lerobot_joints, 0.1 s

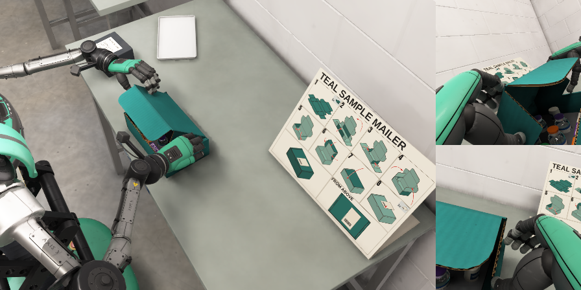R joints 38 66 -69 124 -10 -37 107, 469 -124 923, 36 46 -81, 92 -6 38, 51, tips 15 14 124, 21 80 126, 4 80 125, -12 81 122, -27 83 109. L joints 4 32 -12 102 112 -47 -65, 458 90 953, 22 -74 -63, -47 49 -74, 52, tips 15 -13 124, 21 -80 125, 4 -80 125, -13 -81 121, -28 -83 110. Torso joints 317. Base. Camera 166 -848 1947, 30 53 -79, 86 -51 -1
{"right_j1.pos": 38.2, "right_j2.pos": 65.7, "right_j3.pos": -69.5, "right_j4.pos": 123.9, "right_j5.pos": -10.4, "right_j6.pos": -36.7, "right_j7.pos": 107.2, "right_grip.pos": 53, "right_thumb_x.pos": 15.4, "right_thumb_y.pos": 14.1, "right_thumb_z.pos": 124.4, "right_index_x.pos": 21.1, "right_index_y.pos": 80.0, "right_index_z.pos": 125.9, "right_middle_x.pos": 4.1, "right_middle_y.pos": 80.2, "right_middle_z.pos": 125.3, "right_ring_x.pos": -12.3, "right_ring_y.pos": 81.0, "right_ring_z.pos": 122.0, "right_little_x.pos": -27.2, "right_little_y.pos": 82.8, "right_little_z.pos": 108.9, "left_j1.pos": 4.4, "left_j2.pos": 32.4, "left_j3.pos": -12.1, "left_j4.pos": 102.4, "left_j5.pos": 112.2, "left_j6.pos": -46.5, "left_j7.pos": -65.4, "left_grip.pos": 54, "left_thumb_x.pos": 15.1, "left_thumb_y.pos": -13.4, "left_thumb_z.pos": 124.4, "left_index_x.pos": 21.2, "left_index_y.pos": -80.2, "left_index_z.pos": 124.9, "left_middle_x.pos": 4.4, "left_middle_y.pos": -80.0, "left_middle_z.pos": 125.4, "left_ring_x.pos": -12.5, "left_ring_y.pos": -80.6, "left_ring_z.pos": 121.4, "left_little_x.pos": -27.9, "left_little_y.pos": -83.0, "left_little_z.pos": 109.6, "t1.pos": 317.3, "forward.pos": 0.0, "left.pos": 0.0, "turn_left.pos": 0.0}

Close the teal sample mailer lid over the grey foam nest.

{"right_j1.pos": 37.6, "right_j2.pos": 65.0, "right_j3.pos": -69.5, "right_j4.pos": 123.0, "right_j5.pos": -11.8, "right_j6.pos": -36.6, "right_j7.pos": 107.8, "right_grip.pos": 60, "right_thumb_x.pos": 11.4, "right_thumb_y.pos": 7.1, "right_thumb_z.pos": 124.4, "right_index_x.pos": 21.1, "right_index_y.pos": 79.8, "right_index_z.pos": 125.9, "right_middle_x.pos": 4.1, "right_middle_y.pos": 80.3, "right_middle_z.pos": 125.2, "right_ring_x.pos": -12.3, "right_ring_y.pos": 80.8, "right_ring_z.pos": 122.0, "right_little_x.pos": -27.3, "right_little_y.pos": 83.4, "right_little_z.pos": 108.8, "left_j1.pos": 9.2, "left_j2.pos": 33.2, "left_j3.pos": -14.3, "left_j4.pos": 98.6, "left_j5.pos": 111.5, "left_j6.pos": -51.4, "left_j7.pos": -66.9, "left_grip.pos": 51, "left_thumb_x.pos": 14.9, "left_thumb_y.pos": -13.4, "left_thumb_z.pos": 124.7, "left_index_x.pos": 21.2, "left_index_y.pos": -75.2, "left_index_z.pos": 124.9, "left_middle_x.pos": 4.5, "left_middle_y.pos": -79.8, "left_middle_z.pos": 124.7, "left_ring_x.pos": -12.5, "left_ring_y.pos": -81.0, "left_ring_z.pos": 121.4, "left_little_x.pos": -28.3, "left_little_y.pos": -82.2, "left_little_z.pos": 109.5, "t1.pos": 317.0, "forward.pos": 0.0, "left.pos": 0.0, "turn_left.pos": 0.0}
